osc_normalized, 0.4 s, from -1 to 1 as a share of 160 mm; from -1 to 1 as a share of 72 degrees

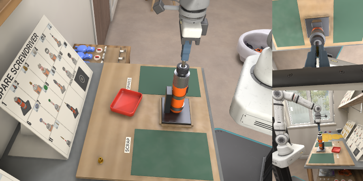R 343 279 269, 0 0 -100, 38 -93 0, 6. Camera 201 911 734, 31 -65 -70, -90 -43 1

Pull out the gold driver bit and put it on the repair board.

[0.000, 0.000, 0.055, 0.000, 0.000, 0.000, 0.99]
